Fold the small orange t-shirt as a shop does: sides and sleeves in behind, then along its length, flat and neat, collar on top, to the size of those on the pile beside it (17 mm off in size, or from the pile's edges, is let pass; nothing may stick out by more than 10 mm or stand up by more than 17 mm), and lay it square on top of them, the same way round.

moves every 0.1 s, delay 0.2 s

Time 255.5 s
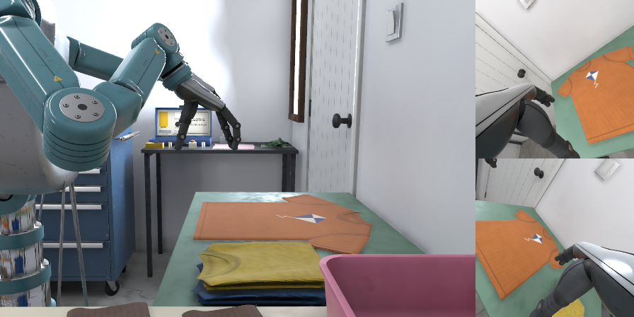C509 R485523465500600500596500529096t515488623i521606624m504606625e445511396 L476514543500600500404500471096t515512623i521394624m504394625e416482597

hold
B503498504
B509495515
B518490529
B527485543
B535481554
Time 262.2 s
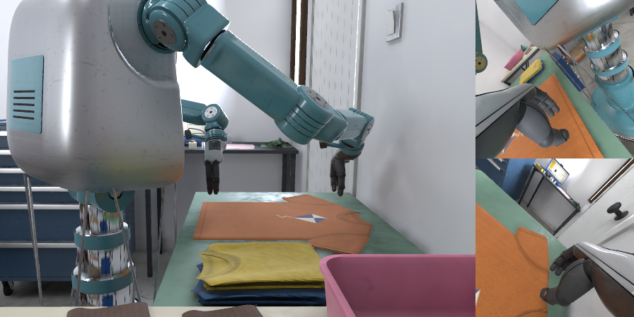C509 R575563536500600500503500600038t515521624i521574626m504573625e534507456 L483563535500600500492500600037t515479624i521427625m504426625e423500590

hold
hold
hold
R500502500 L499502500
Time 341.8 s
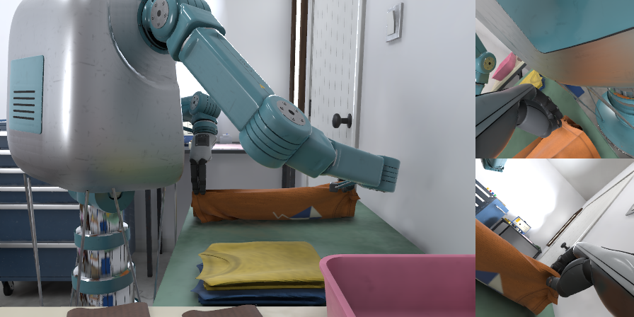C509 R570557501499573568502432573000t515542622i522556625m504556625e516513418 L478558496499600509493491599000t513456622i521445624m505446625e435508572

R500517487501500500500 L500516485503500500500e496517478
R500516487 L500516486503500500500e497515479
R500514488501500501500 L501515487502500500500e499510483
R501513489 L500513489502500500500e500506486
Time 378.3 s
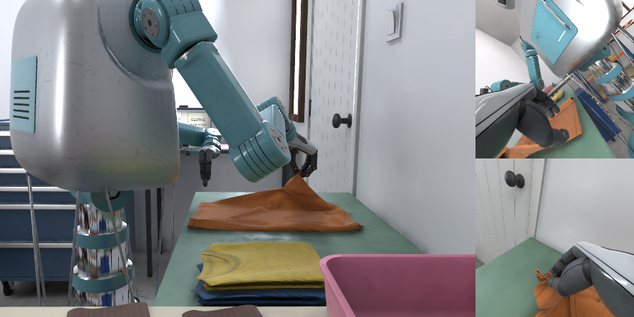C509 R545551536495591542599501511000t514543622i520556625m503555624e512524442 L477560555501582443495557582035t515478624i521428625m504428625e414515590

R495500512500496500500 L492500504500496500500 B501503483
R495500514500496500500 L492500505500496500500 B501503482
R495499515500496500500e504498510 L492500505500496500500e485499507 B501503481
R495500515500496500500 L491500504500496500500 B501503480
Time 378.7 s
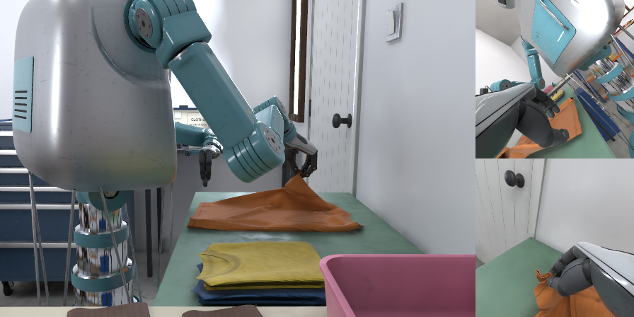C509 R545550536495591542599501511000t514543622i520556625m503555624e509524443 L477560555501582443495557582035t515478624i521428625m504428625e413515593

R494500515500496500500 L491500504499496500500 B501503480
R493500515500496500500 L491500505499496500500 B501504479
R494500516500495500500 L490500506500495500500 B501504478
R494500517501495500500 L490500506500495500500 B501504478
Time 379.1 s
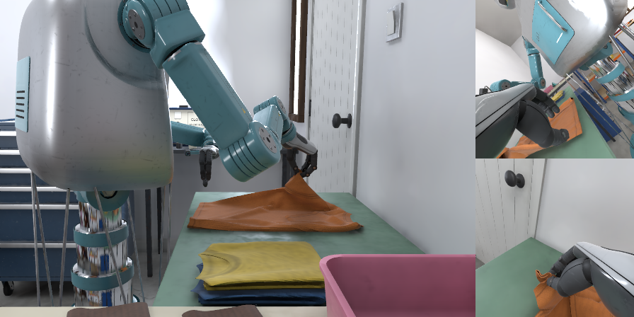C509 R545551536495591542599501511000t514543622i520556625m503555624e506524443 L477560555501582443495557582035t515478624i521428625m504428625e412515598

R494500516501495500500 L490500505500495500500 B501504478
R494500516500495500500 L490500505500495500500 B501504477
R493499518500495500500 L490500506500495500500 B501504477
R493500518500496500500 L490500506500495500500 B501504477
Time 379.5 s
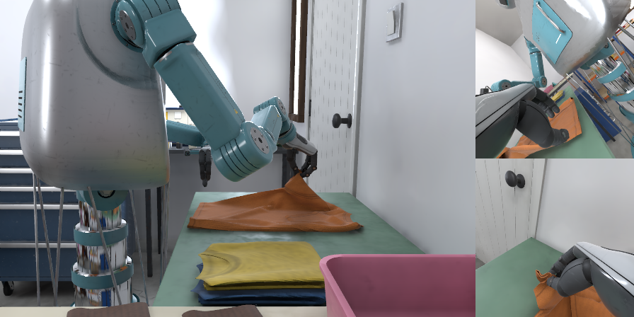C509 R545550536494591542599501512000t514543622i520556625m503555624e503524444 L477560555501582443494557582035t515478624i521428625m504428625e411515602

R493500518500495500500 L490500505500495500500 B502504476
R494500517500495500500 L489500505500495500500 B502504476
R494500518500495500500e504497511 L489500506499495500500 B501504476
R493500518500495500500 L489500506499495500500 B501504476
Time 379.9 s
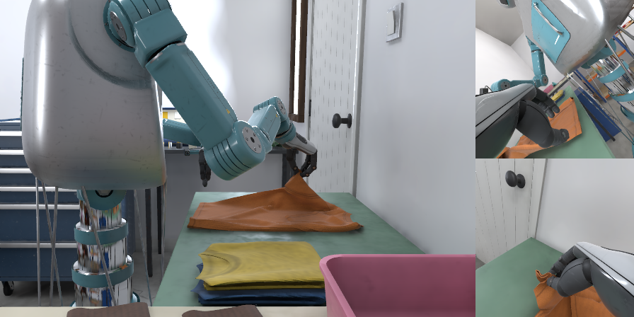C509 R545551536494591542599501512000t514543622i520556625m503555624e500524445 L477560555501582443494557582035t515478624i521428625m504428625e412515607

R492499518500495500500 L489500506500495500500 B501505476
R493500518500495500500 L490500506500495500500 B501505476
R493500518500495500500 L489500506500495500500 B501504476
R493500517500495500500 L489500505500495500500 B501504476
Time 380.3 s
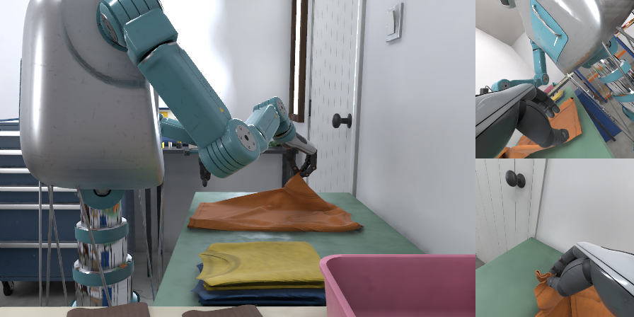C509 R545550537495591542599501512000t514543622i520556625m503555624e497523446 L476560556501582443494557582035t515478624i521428625m504428625e412513612

R493500517501495500500 L490500505500495500500 B501504476
R494500518501495500500 L490500506500496500500 B502504476
R494499518500495500500 L490500506500496500500 B502504477
R494500517500495500500 L490500505500495500500 B501504477
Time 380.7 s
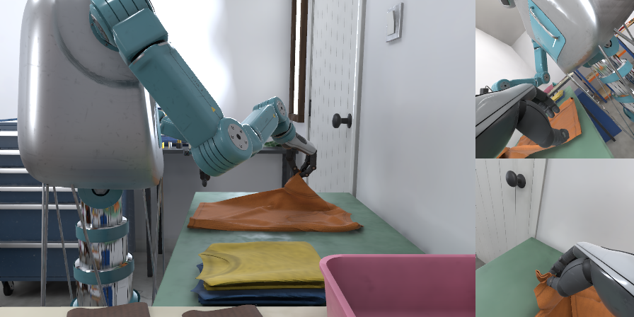C509 R545550537494590542599501512000t514543622i520556625m503555624e493522447 L477560556501582443495557582035t515478624i521428625m504428625e414511616

R493500516500496500500 L490500505500495500500e486491507 B501504478
R493500516500496500500 L490500505500495500500 B501504478
R495500516500495500500 L491501505499496500500 B501504479
R495500515500495500500 L491500505499496500500 B501503480
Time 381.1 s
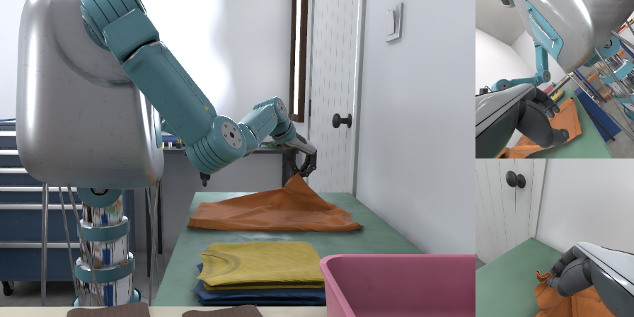C509 R545551537494591542599501512000t514543622i520556625m503555624e490522449 L477560556501582443494557582035t515478624i521428625m504428625e416508621

R494500514500496500500e504497507 L491500505500496500500 B501503480
R494500514500496500500 L491500504500496500500 B501503480
R495499514500496500500 L492500505500496500500 B501503481
R495500513500497500500 L492500504500496500500 B501503482
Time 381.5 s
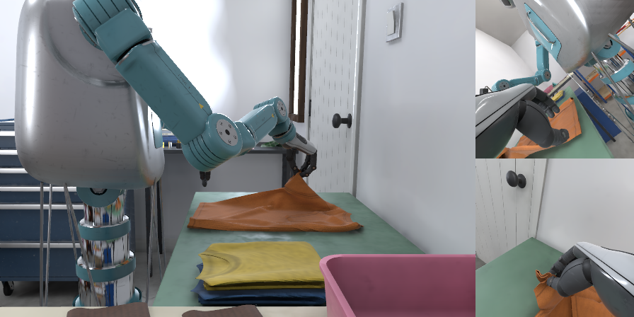C509 R545550537494591542599501512000t514543622i520556625m503555624e489520450 L476560555501582442494558582035t515478624i521428625m504428625e419505625

R495500512500497500500 L493500504500496500500 B501503483
R495500512500496500500 L493500504500497500500 B501503484
R496500512500497500500 L493500504500497500500 B501503485
R496500511500497500500 L494500503500497500500 B500503486
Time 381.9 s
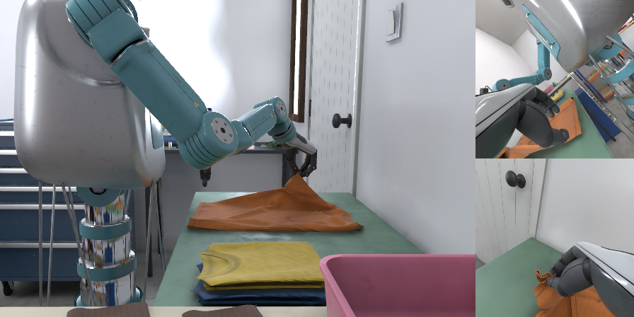C509 R545551537494591542599501512000t514543622i520556625m503555624e487520451 L477560556501582443494557582035t515478624i521428625m504428625e421502628

R496499510500497500500 L494500503500497500500 B500502487
R497500508500498500500 L494500503500498500500 B501502488
R497500508501498500500 L495500503500498500500 B501502489
R497500508501498500500 L496500503500498500500 B500502489
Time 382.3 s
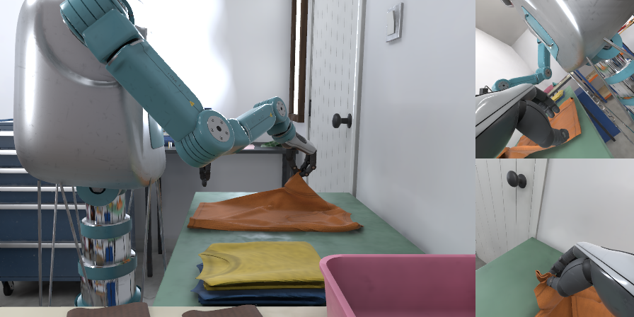C509 R545550537494591542599501512000t514543622i520556625m503555624e485519452 L476560556501582443494557582035t515478624i521428625m504428625e424499630

R497500507500498500500 L496500502500498500500 B500502490
R498500506500498500500 L496500501500498500500 B500502492
R499500505500498500500 L497500502 B501501494
R498500504 L498500502500499500500 B501501494
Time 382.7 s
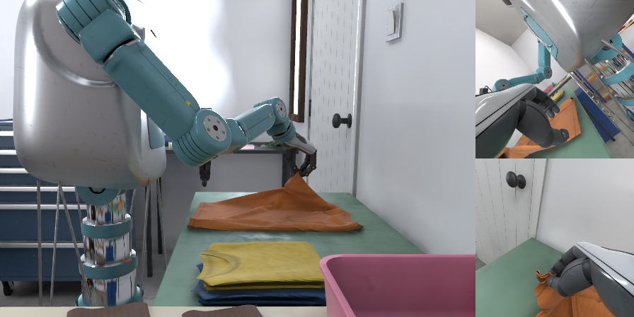C509 R545550537494590542599501512000t514543622i520556625m503555624e484519453 L476560556501582443494557582035t515478624i521428625m504428625e426497632

R498500503 L498500501500499500500 B500501495
R499500503500499500500 B500500497
R499500502 B500500498
L500500500
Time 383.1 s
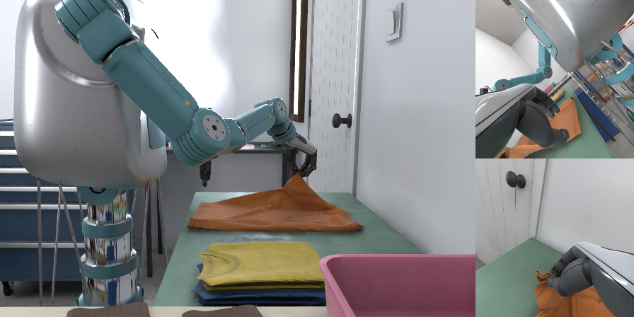C509 R545550537494591542599501512000t514543622i520556625m503555624e483518453 L476560556501582443494557582035t515478624i521428625m504428625e427496632

R500500500
hold
hold
hold
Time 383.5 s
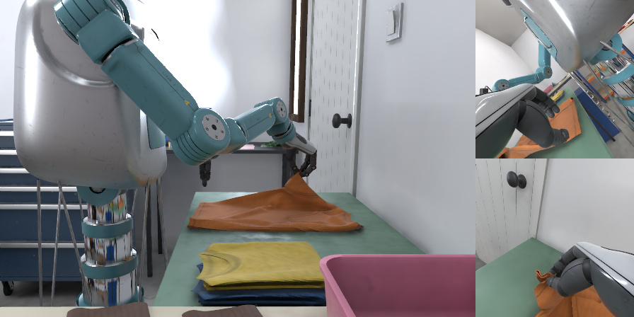C509 R545550537494591542599501512000t514543622i520556625m503555624e483518453 L476560556501582443494557582035t515478624i521428625m504428625e427496632

L503500500
L506499500499500500500
L509499499498499500500
L512499499497499501500
L515499499496499501500t500496500i500502500m500501500
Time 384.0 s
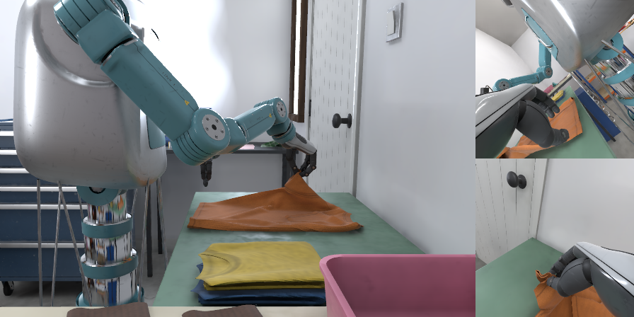C509 R545550537494591542599501512000t514543622i520556625m503555624e483518453 L478560556501581442494558581035t515478624i521428625m504428625e428498632

L517500498496499501500t500499500m500502500
L518500497496499501500t500496500i500503500
L519500498496499501500t500500501i500501500
L519500498496498501500t500501500m500501500
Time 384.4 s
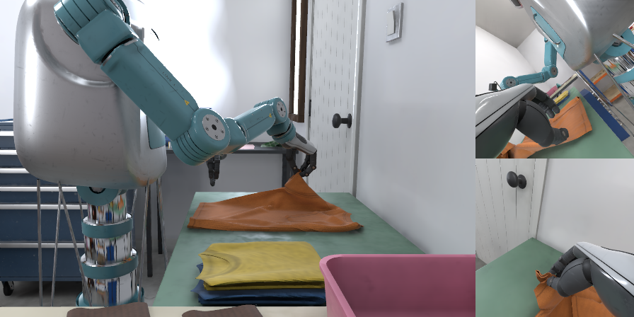C509 R545550537494591542599501512000t514543622i520556625m503555624e483518453 L486560555501577437492563577031t515476624i521430625m504429625e431504628

L518500497496498501500t500500499
L517501496496499501500t500499500m500501500
L517501496496499501500t500501500m500499500
L517501496496499500500t500496500i500502500m500501500
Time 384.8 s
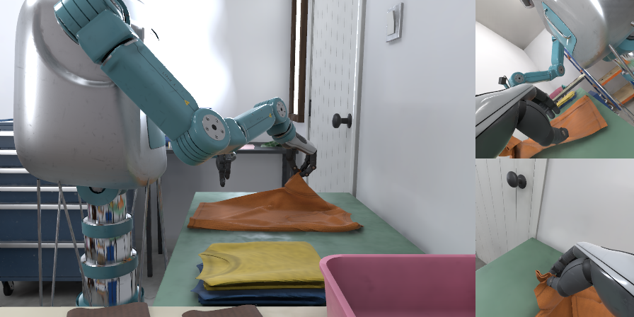C509 R545550537494591542599501512000t514543622i520556625m503555624e483518453 L493559553501574432490567573030t515476624i521430625m504430625e435509624

L517501496496499500500t500499500i500501500
L517501496497499501500t500496500i500502500e513506492
L517502495498499501500t500501500i500501500m500501500
L517503494498499500500t500501500
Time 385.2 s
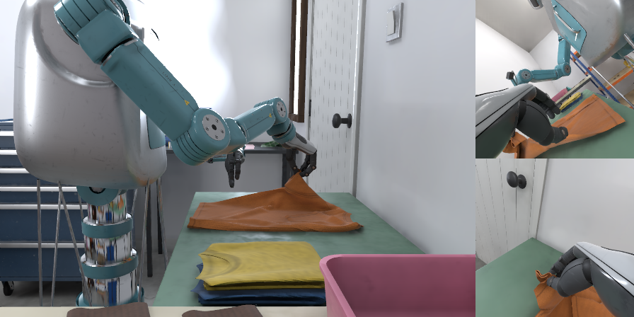C509 R545550537494591542599501512000t514543622i520556625m503555624e483518453 L501560551501569428488572569027t515474624i521432625m504431625e441513619

L516504494498499500500t500501500m500501500
L514505493498499501500
L512505493498499501500
L509505493498499501500
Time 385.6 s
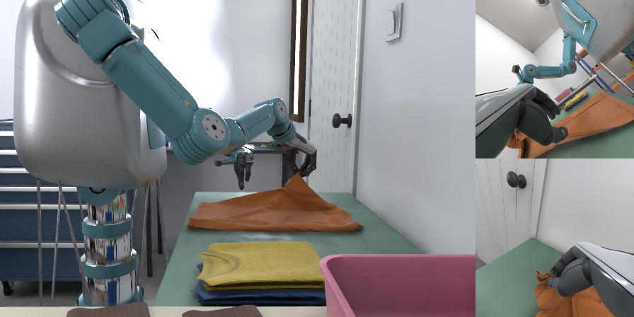C509 R545550537494591542599501512000t514543622i520556625m503555624e483518453 L507561549501567426487574566027t515474624i521433625m504432625e446517614

L505505493498499500500
L502506492
L501507491
L501508489
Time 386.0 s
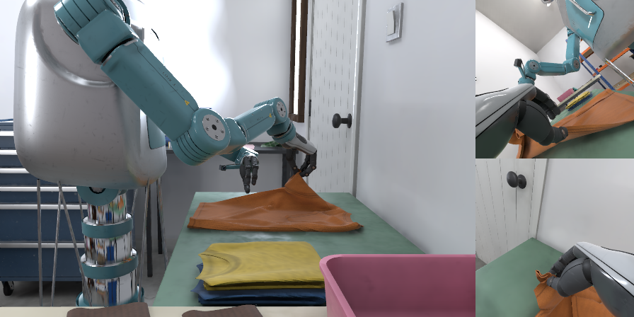C509 R545550537494591542599501512000t514543622i520556625m503555624e483518453 L510563546502565424485576564027t515474624i521433625m504432625e449520610

L501509489
L500509489
L500509490
Ri500477489 L500508492
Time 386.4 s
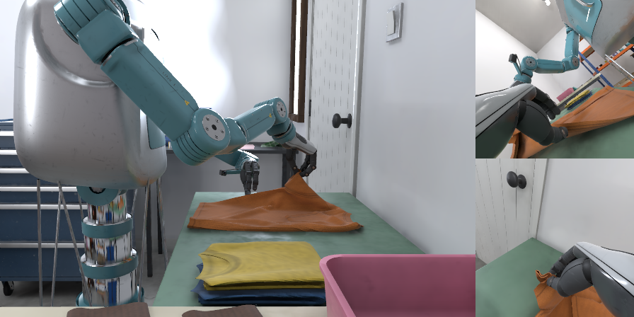C509 R545550537494591542599501512000t514543622i520556625m503555624e483518453 L511567540502565424485576564027t515474624i521433625m504432625e450522606

L500506493
L500504496
L499503498
L496502500t500495499i500502499m500501499
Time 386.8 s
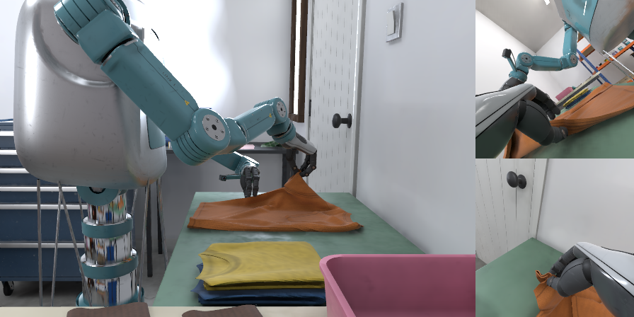C509 R545550537494591542599501512000t514543622i520556625m503554624e483518453 L511570538502565424485576564027t515474624i521433625m504432625e451523604

L494501501t500499500i500499500m500499500
L491501502t500497500i500502500m500501500e495498506
L489501502t500501501i500500501
L487500503t500497500i500501500m500501500
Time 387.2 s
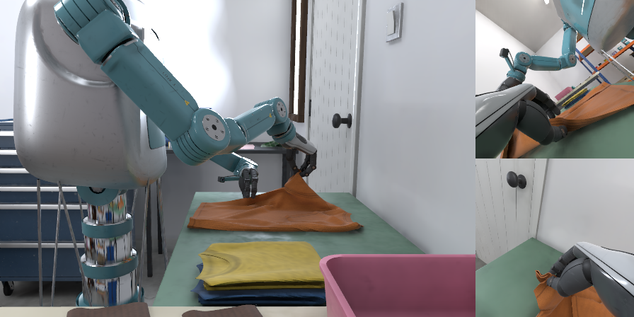C509 R545550537494591542599501512000t514543622i520556625m503554624e483518453 L509571538502565424485576564024t515472624i521433625m504432625e449523605

L486500503t500502500
L485500503
L485501503t500502500
L486501503
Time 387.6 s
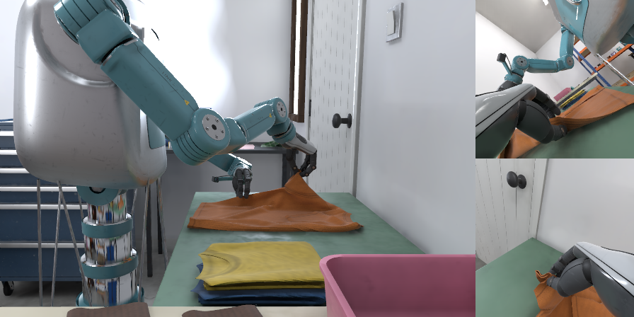C509 R545550537494591542599501512000t514543622i520556625m503554624e483518453 L503571539502565424485576564023t515472624i521434625m504433625e444522608

L487500502
L487500502
L488500502
L488500501
